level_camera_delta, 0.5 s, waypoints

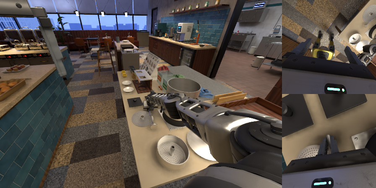R 66 579 680, -5 87 50, 99 -1 11, 12. L -188 65 146, 0 100 0, 78 0 63, 110. Base. Camera 596, 0 54 84, 100 0 0

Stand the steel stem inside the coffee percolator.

R500471496500500500499 L500500500 B500500500
